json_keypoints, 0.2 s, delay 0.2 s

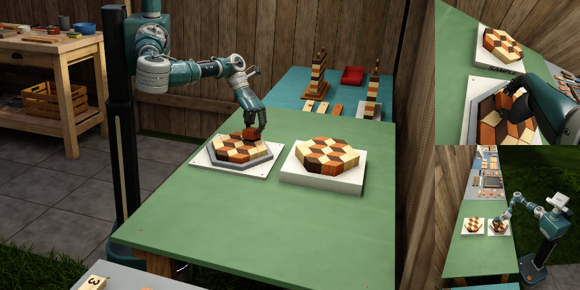R 435 -366 89, 0 0 -100, 63 -78 0, 30, tips 15 22 124, 24 67 126, 6 68 125, -10 43 56, -22 42 51. Base. Camera 298 -1746 650, 1 91 -41, 100 0 1
{"arm": {"points": [435.1, -365.7, 209.2, 419.5, -346.5, 89.2, 451.1, -385.8, 89.3], "thumb": [14.8, 22.4, 124.2], "index": [24.0, 67.3, 125.9], "middle": [6.3, 68.4, 125.4], "ring": [-10.3, 43.1, 56.1], "little": [-22.1, 41.7, 51.1]}, "base": [0.0, 0.0, 0.000]}

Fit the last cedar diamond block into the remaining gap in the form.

{"arm": {"points": [434.5, -365.7, 198.6, 424.5, -351.1, 78.5, 446.7, -378.8, 78.6], "thumb": [16.8, 33.8, 121.8], "index": [23.0, 60.7, 123.9], "middle": [6.1, 64.8, 124.3], "ring": [-10.8, 42.7, 55.6], "little": [-21.3, 40.8, 51.9]}}
